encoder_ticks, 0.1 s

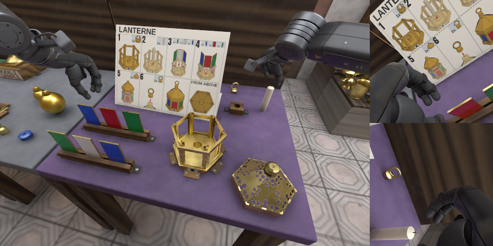R joints 123 28 -111 73 -114 58 -149, 734 -213 151, 22 -40 -89, 95 29 10, 40, tips 15 20 124, 24 75 125, 6 74 125, -10 40 66, -21 39 59. L joints 121 65 -89 99 83 -73 29, 571 326 177, 0 0 -100, -99 14 0, 19, tips 15 -29 125, 24 -64 126, 6 -64 125, -10 -40 66, -21 -39 60. Torso joints 151. Base. Head 6 32. Camera 191 11 450, 71 10 -70, 11 -99 -2
3452,2370,783,2881,754,2713,349,40,15,20,124,24,75,125,6,74,125,-10,40,66,-21,39,59,3420,2782,1034,3178,2996,1217,2375,19,15,-29,125,24,-64,126,6,-64,125,-10,-40,66,-21,-39,60,151,0,0,2048,2122,2413

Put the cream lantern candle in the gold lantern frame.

3436,2375,819,2826,831,2717,340,39,15,20,125,24,75,126,6,74,126,-10,40,66,-21,39,59,3420,2782,1034,3178,2996,1217,2375,19,15,-29,125,24,-64,126,6,-64,125,-10,-40,66,-21,-39,59,151,0,0,2048,2123,2414
